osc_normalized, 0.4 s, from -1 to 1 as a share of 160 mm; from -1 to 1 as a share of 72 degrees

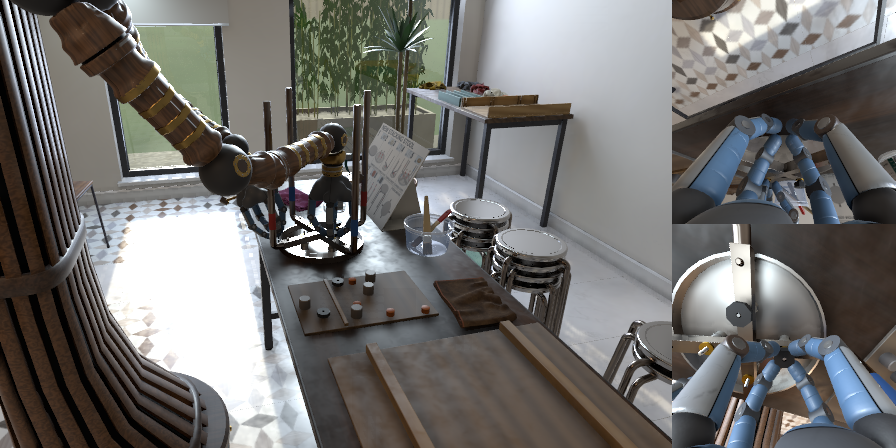R 648 103 67, 0 0 -100, -35 -94 1, 24, tips 0 -22 177, 23 0 177, 0 22 177, -21 0 177. L 493 219 34, 35 -16 -92, -31 91 -27, 16, tips 0 18 179, 18 0 179, 1 -18 179, -17 0 179. Base. Camera 301 -1199 685, 24 88 -40, 96 -26 1

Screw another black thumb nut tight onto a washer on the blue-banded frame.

[0.001, -0.001, 0.001, -0.001, 0.000, 0.077, 0.73, 0.000, -0.090, 0.044, 0.122, -0.003, 0.065, -0.006, 0.108, 0.053, -0.115, 0.010, 0.064, 0.000, 0.000, 0.000, 0.000, 0.000, 0.000, 0.82, 0.000, 0.000, 0.000, 0.000, 0.000, 0.000, 0.000, 0.000, 0.000, 0.000, 0.000, 0.000, 0.000, 0.000, 0.000]
